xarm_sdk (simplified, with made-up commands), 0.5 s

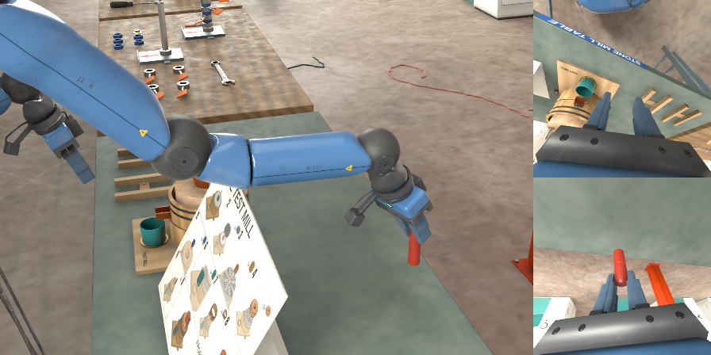R 682 -490 111, 48 -6 -88, 13 99 0, 21. L 330 93 154, 36 -10 -93, 26 97 0, 40. Base. Camera -213 -1120 805, 57 67 -47, 74 -67 -4
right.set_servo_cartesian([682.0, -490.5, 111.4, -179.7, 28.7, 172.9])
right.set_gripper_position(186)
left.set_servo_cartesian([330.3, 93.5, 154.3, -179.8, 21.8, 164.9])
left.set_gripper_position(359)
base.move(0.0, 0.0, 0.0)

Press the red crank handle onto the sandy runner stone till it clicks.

right.set_servo_cartesian([647.6, -406.3, 191.0, -180.1, 29.0, 182.1])
right.set_gripper_position(3)
left.set_servo_cartesian([329.8, 94.1, 154.5, -179.8, 21.9, 164.9])
base.move(0.0, 0.2, 0.0)
